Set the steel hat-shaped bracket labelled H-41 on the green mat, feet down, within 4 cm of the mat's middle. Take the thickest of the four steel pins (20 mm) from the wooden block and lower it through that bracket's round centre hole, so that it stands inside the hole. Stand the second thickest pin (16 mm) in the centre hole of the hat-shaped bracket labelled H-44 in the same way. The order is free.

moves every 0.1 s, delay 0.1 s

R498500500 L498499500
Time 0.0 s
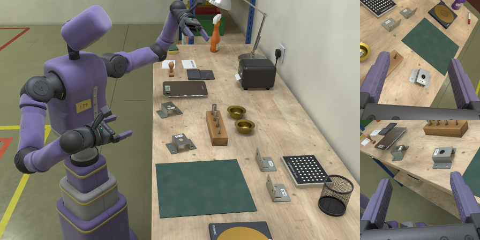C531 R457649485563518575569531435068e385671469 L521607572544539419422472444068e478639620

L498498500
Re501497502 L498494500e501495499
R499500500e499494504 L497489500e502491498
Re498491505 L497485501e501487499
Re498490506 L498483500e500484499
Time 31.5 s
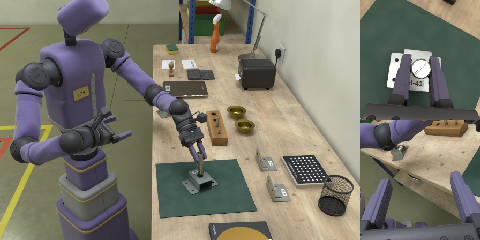C531 R457649485563517575569531435068e381663473 L520674474539561431413500451019e478659557

L499501501
L499504501
L499504502
L499503502
L498503502
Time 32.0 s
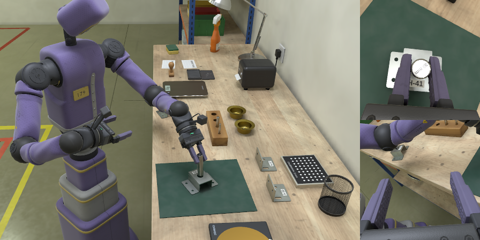C531 R457649485563517575569531435068e381663473 L520676474539561431413500451019e477659557

L498502503
L498502503
L498502503
L499502502501500501500
L499502501503500502500
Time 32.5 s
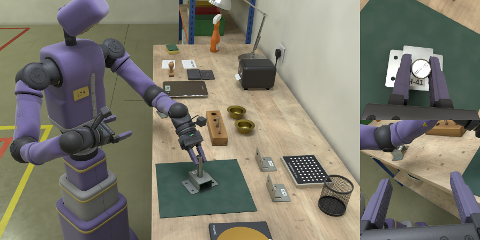C531 R457649485563517575569531435068e381663473 L519678474539561431413500451019e477660558

L500502500504500502500
L500503500504500502500
hold
hold
L499498502500500500500
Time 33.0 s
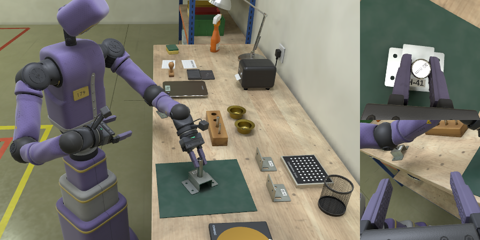C531 R457649485563517575569531435068e381663473 L520680474537566435413500451019e477658555

hold
L499499502501500501500
L500502500503500502500
L500506500505500502500
L500508500504500502500
L499509501503500502500
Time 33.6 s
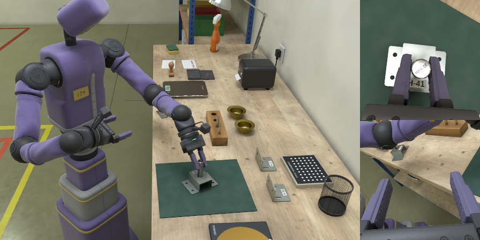C531 R457649485563517575569531435068e381663473 L520682473535570438413501451019e477656553

L499508502502500501500
L499506502
L499504502
L499502502
hold
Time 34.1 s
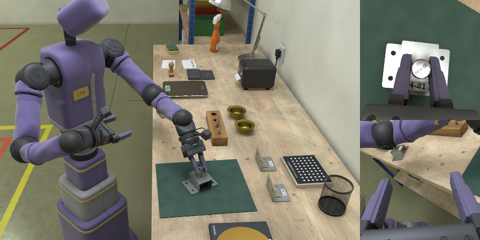C531 R457649485563517575569531435068e381663473 L521686473534572440413500451019e476655551

hold
L499499502500500500523
hold
hold
hold
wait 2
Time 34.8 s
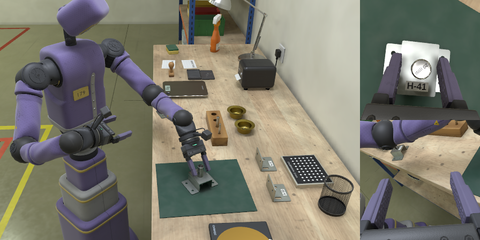C531 R457649485563517575569531435068e381663473 L521687473534573440413500451042e476655550

L497493504
L496483507
L494473511
L490465518e505501511
L487465522
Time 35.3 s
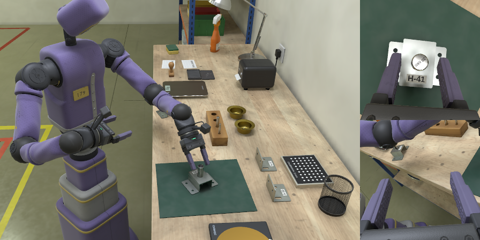C531 R457649485563517575569531435068e381663473 L519680475534572440413501451042e478656553

L487472523
L489480520
L492486515
L495492509
L497497504
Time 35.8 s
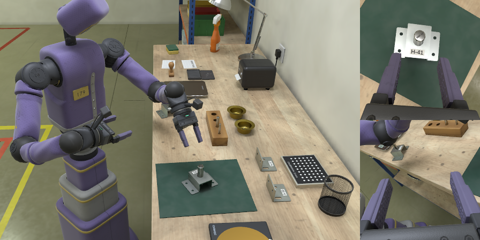C531 R457649485563517575569531435068e381663473 L513666485534572440413501451042e481657561

hold
hold
hold
hold
hold
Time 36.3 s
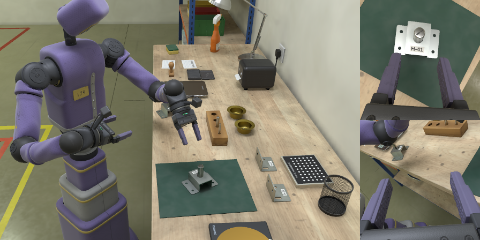C531 R457649485563517575569531435068e381663473 L513665486534572440413500451042e481657562

hold
hold
hold
hold
hold
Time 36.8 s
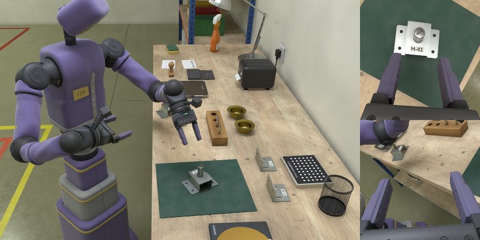C531 R457649485563517575569531435068e381663473 L513665486534572440413500451042e481657562

done
